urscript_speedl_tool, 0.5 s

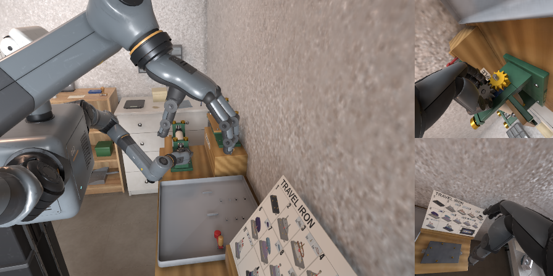R -18 187 396, 0 100 1, 98 1 -22, 96, tips 17 -13 122, 29 106 123, 6 107 125, -18 107 121. L -129 651 1161, -14 4 99, -98 -18 -13, 36, tips 16 -21 123, 26 -76 125, 6 -70 123, -14 -43 56. Base. Camera 775, 0 44 90, 100 -1 0

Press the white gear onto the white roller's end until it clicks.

speedl(in_tool([0.013, -0.004, -0.002, 0.00, -0.01, 0.00]), a=5) # right
rq_move(0) # right
set_thumb([0.000, 0.000, 0.000]) # right
set_index([0.000, 0.000, 0.000]) # right
set_middle([0.000, 0.000, 0.000]) # right
set_ring([0.000, 0.000, 0.000]) # right
speedl(in_tool([0.003, -0.001, -0.028, 0.01, 0.01, 0.00]), a=5) # left
rq_move(200) # left
set_thumb([0.000, -0.006, -0.006]) # left
set_index([0.000, 0.005, -0.002]) # left
set_middle([0.000, 0.003, -0.002]) # left
set_ring([0.000, 0.000, 0.000]) # left
set_base([0.000, 0.000, 0.001])
